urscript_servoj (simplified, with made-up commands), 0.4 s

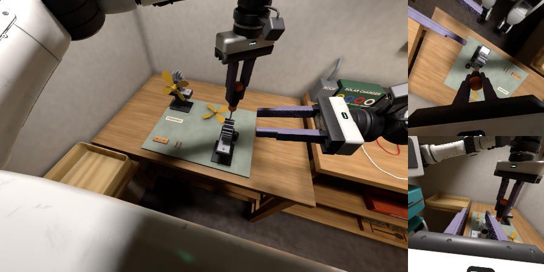R joints 50 60 -53 112 -41 50 -68, 409 -55 294, -1 97 -23, 100 1 0, 56. L joints 109 9 -98 69 -71 92 -83, 513 23 279, 0 0 -100, -62 79 -1, 28. Torso joints 395. Base. Head 15 53. Camera 141 19 555, 58 16 -80, 26 -97 0
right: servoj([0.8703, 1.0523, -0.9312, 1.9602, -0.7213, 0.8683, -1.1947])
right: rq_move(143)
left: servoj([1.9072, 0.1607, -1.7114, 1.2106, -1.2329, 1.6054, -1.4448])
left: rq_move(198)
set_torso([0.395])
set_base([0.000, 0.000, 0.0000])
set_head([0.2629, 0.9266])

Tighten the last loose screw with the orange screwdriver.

right: servoj([0.8712, 1.0519, -0.9311, 1.9597, -0.7211, 0.8689, -1.1942])
left: servoj([1.8655, 0.1635, -1.6514, 1.2021, -1.2835, 1.6420, -2.2347])
left: rq_move(217)
set_base([0.000, 0.000, 0.0002])
